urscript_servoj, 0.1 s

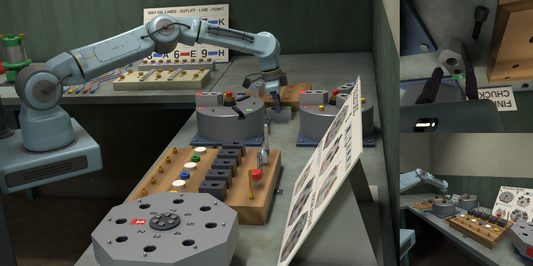R joints -5 74 -38 44 16 72 -6, 786 -112 41, 14 -10 -98, 58 82 0, 46. Torso joints 513. Base. Camera -165 -1643 622, 37 86 -35, 90 -43 -9
servoj([-0.0785, 1.2834, -0.6657, 0.7728, 0.2781, 1.2625, -0.1120])
rq_move(92)
set_torso([0.513])
set_base([0.000, 0.000, 0.0000])

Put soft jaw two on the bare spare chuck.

servoj([-0.0700, 1.3097, -0.6599, 0.7516, 0.2842, 1.2500, -0.1025])
set_base([0.000, 0.000, -0.0003])
